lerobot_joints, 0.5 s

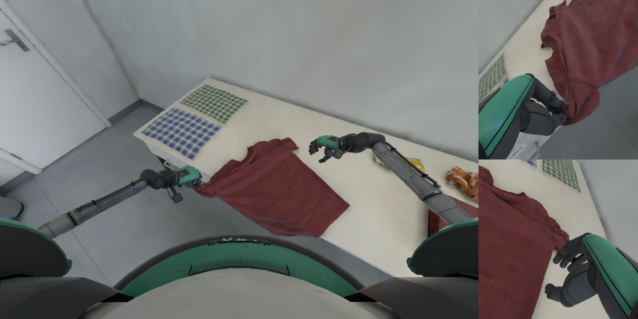R joints 14 50 -23 84 66 -48 -25, 494 -342 939, 0 0 -100, 88 47 0, 36, tips 15 21 124, 21 72 125, 4 73 125, -12 72 122, -28 75 109. L joints 13 52 -50 95 59 -28 -18, 395 190 853, 3 -4 -100, -71 70 -5, 0, tips 14 -40 124, 23 -52 126, 6 -52 126, -12 -46 122, -27 -48 109. Torso joints 454. Base. Head 0 54. Camera 73 0 1503, 58 0 -81, 0 -100 0
{"right_j1.pos": 14.4, "right_j2.pos": 49.8, "right_j3.pos": -23.1, "right_j4.pos": 83.8, "right_j5.pos": 66.3, "right_j6.pos": -47.8, "right_j7.pos": -25.0, "right_grip.pos": 38, "right_thumb_x.pos": 15.2, "right_thumb_y.pos": 21.3, "right_thumb_z.pos": 124.2, "right_index_x.pos": 21.1, "right_index_y.pos": 72.2, "right_index_z.pos": 125.1, "right_middle_x.pos": 4.3, "right_middle_y.pos": 72.9, "right_middle_z.pos": 125.3, "right_ring_x.pos": -12.2, "right_ring_y.pos": 72.2, "right_ring_z.pos": 122.0, "right_little_x.pos": -27.8, "right_little_y.pos": 75.0, "right_little_z.pos": 109.0, "left_j1.pos": 13.1, "left_j2.pos": 51.7, "left_j3.pos": -50.2, "left_j4.pos": 94.7, "left_j5.pos": 58.7, "left_j6.pos": -28.0, "left_j7.pos": -17.9, "left_grip.pos": 0, "left_thumb_x.pos": 13.9, "left_thumb_y.pos": -40.4, "left_thumb_z.pos": 124.2, "left_index_x.pos": 22.8, "left_index_y.pos": -51.9, "left_index_z.pos": 126.2, "left_middle_x.pos": 5.5, "left_middle_y.pos": -52.2, "left_middle_z.pos": 126.3, "left_ring_x.pos": -12.4, "left_ring_y.pos": -46.5, "left_ring_z.pos": 121.8, "left_little_x.pos": -27.1, "left_little_y.pos": -48.4, "left_little_z.pos": 109.1, "t1.pos": 453.6, "forward.pos": 0.0, "left.pos": 0.0, "turn_left.pos": 0.0, "pan.pos": 0.0, "tilt.pos": 54.4}

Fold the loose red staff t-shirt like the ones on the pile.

{"right_j1.pos": 14.5, "right_j2.pos": 52.4, "right_j3.pos": -21.8, "right_j4.pos": 88.0, "right_j5.pos": 66.5, "right_j6.pos": -50.3, "right_j7.pos": -22.0, "right_grip.pos": 38, "right_thumb_x.pos": 15.1, "right_thumb_y.pos": 21.4, "right_thumb_z.pos": 124.2, "right_index_x.pos": 21.1, "right_index_y.pos": 72.0, "right_index_z.pos": 125.1, "right_middle_x.pos": 4.5, "right_middle_y.pos": 73.1, "right_middle_z.pos": 125.0, "right_ring_x.pos": -12.1, "right_ring_y.pos": 72.3, "right_ring_z.pos": 122.0, "right_little_x.pos": -27.8, "right_little_y.pos": 75.1, "right_little_z.pos": 109.0, "left_j1.pos": 13.0, "left_j2.pos": 54.7, "left_j3.pos": -48.3, "left_j4.pos": 100.1, "left_j5.pos": 57.3, "left_j6.pos": -30.7, "left_j7.pos": -14.1, "left_grip.pos": 0, "left_thumb_x.pos": 19.3, "left_thumb_y.pos": -75.9, "left_thumb_z.pos": 105.5, "left_index_x.pos": 18.9, "left_index_y.pos": -29.9, "left_index_z.pos": 115.7, "left_middle_x.pos": 5.0, "left_middle_y.pos": -39.7, "left_middle_z.pos": 119.5, "left_ring_x.pos": -12.4, "left_ring_y.pos": -46.4, "left_ring_z.pos": 121.8, "left_little_x.pos": -27.1, "left_little_y.pos": -48.4, "left_little_z.pos": 109.1, "t1.pos": 425.7, "forward.pos": 0.1, "left.pos": 0.0, "turn_left.pos": 0.0, "pan.pos": 0.0, "tilt.pos": 54.4}
